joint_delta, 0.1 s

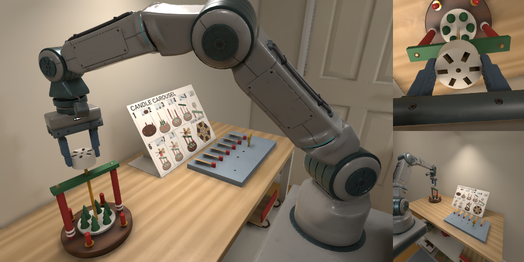R joints -44 39 -30 72 19 73 27, 597 267 244, 1 0 -100, 21 98 0, 57. Torso joints 545. Base. Camera 58 556 544, 51 -76 -40, -83 -56 -1

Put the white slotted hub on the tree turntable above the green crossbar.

R499503501511499488499490 B500500500
